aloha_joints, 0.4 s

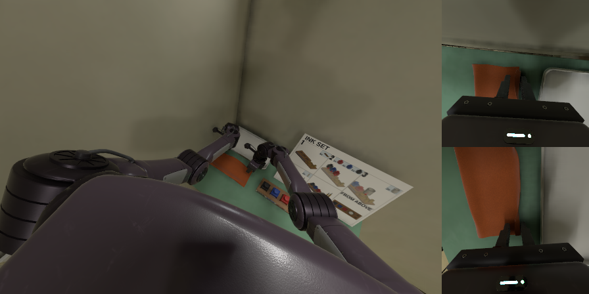R joints 38 -11 -20 23 -37 -62 -23, 493 20 17, -17 17 -97, 96 -20 -20, 22. L joints 33 -5 -10 33 29 -75 61, 531 215 19, -17 17 -97, 96 -19 -20, 22. Torso joints 885. Base. Camera 119 30 821, 47 22 -85, 42 -91 0
[0.568, -0.083, -0.167, 0.576, 0.499, -1.312, 1.071, 0.20, 0.658, -0.197, -0.343, 0.397, -0.639, -1.080, -0.398, 0.20, 0.885, 0.000, 0.000, 0.000]

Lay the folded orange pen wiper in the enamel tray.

[0.562, -0.082, -0.170, 0.588, 0.504, -1.318, 1.067, 0.20, 0.640, -0.187, -0.346, 0.433, -0.662, -1.092, -0.376, 0.20, 0.885, 0.000, 0.000, 0.000]
